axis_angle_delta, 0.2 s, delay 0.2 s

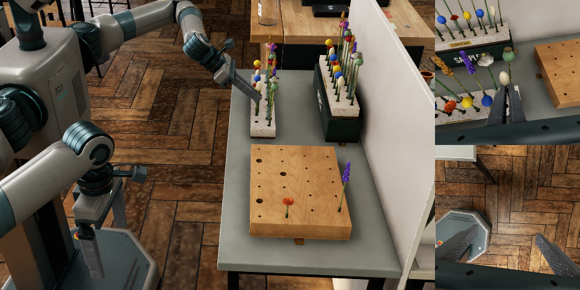R 377 -423 187, 0 0 -100, 0 -100 0, 128. L 612 315 142, 74 7 -67, 9 -100 0, 6. Base. Camera 716 -1048 926, -14 80 -58, 99 16 -1

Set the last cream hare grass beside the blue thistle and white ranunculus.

right position: 0.1 0.0 0.0; rotation: -0.94 -0.34 0.08 0.1
left position: -0.4 1.6 -3.2; rotation: 0.32 0.80 0.51 0.2; gripper: 0.7
base: 0.0 0.0 0.0
